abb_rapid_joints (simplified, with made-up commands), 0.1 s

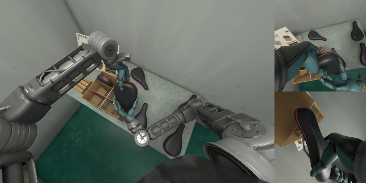R joints 20 30 -83 126 -62 -87 -20, 394 -66 349, 81 -59 7, 59 78 -21, 96, tips 16 -15 122, 22 108 123, 5 108 125, -12 105 122. L joints 90 8 -88 81 97 -86 35, 439 -86 427, -55 27 -79, -57 58 59, 50, tips 15 -11 125, 24 -77 126, 6 -74 126, -10 -40 66. Torso joints 457. Base. Head -30 68. Camera 209 -29 896, 32 -19 -93, -50 -86 0
T_ROB_R: MoveAbsJ [20.0,29.6,-83.0,125.6,-62.0,-87.2,-19.9], v10, fine, tool0;
T_ROB_R: g_MoveTo 96.0;
T_ROB_R: Set_thumb [16.1,-14.5,122.0];
T_ROB_R: Set_index [22.1,108.3,123.2];
T_ROB_R: Set_middle [4.9,107.8,124.5];
T_ROB_R: Set_ring [-11.5,105.4,121.7];
T_ROB_L: MoveAbsJ [89.6,7.7,-88.0,80.9,96.8,-86.1,34.8], v10, fine, tool0;
T_ROB_L: g_MoveTo 49.5;
T_ROB_L: Set_thumb [14.9,-10.7,124.7];
T_ROB_L: Set_index [23.8,-76.6,125.7];
T_ROB_L: Set_middle [6.3,-73.8,125.6];
T_ROB_L: Set_ring [-9.8,-40.4,66.0];
Set_torso [457.5];
Set_base [0.0,0.0,0.0];
Set_head [-30.3,67.9];

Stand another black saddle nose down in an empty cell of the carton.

T_ROB_R: MoveAbsJ [20.0,29.6,-82.9,125.7,-62.0,-87.2,-20.0], v20, fine, tool0;
T_ROB_R: g_MoveTo 92.2;
T_ROB_R: Set_thumb [10.9,17.5,124.0];
T_ROB_R: Set_index [20.2,78.9,128.4];
T_ROB_R: Set_middle [4.7,95.2,125.8];
T_ROB_R: Set_ring [-10.6,93.4,124.2];
T_ROB_L: MoveAbsJ [89.3,8.1,-88.2,81.8,96.5,-85.7,35.2], v40, fine, tool0;
T_ROB_L: g_MoveTo 40.7;
T_ROB_L: Set_thumb [14.9,-14.8,124.7];
T_ROB_L: Set_index [23.8,-70.5,125.7];
T_ROB_L: Set_middle [6.3,-67.9,125.6];
T_ROB_L: Set_ring [-9.8,-40.4,66.1];
Set_base [0.1,0.2,0.0];
Set_head [-30.4,67.9];
